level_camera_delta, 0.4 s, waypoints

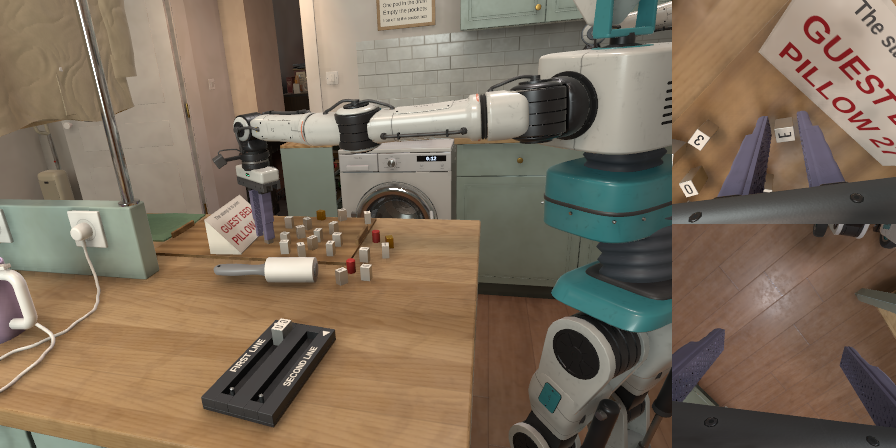R 699 259 1364, 0 100 0, -89 0 -46, 128. L -208 396 1083, 0 100 0, -61 0 79, 30. Base. Camera 433, -3 34 94, 100 8 0

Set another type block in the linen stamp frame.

L500500500500500500470 B500500500
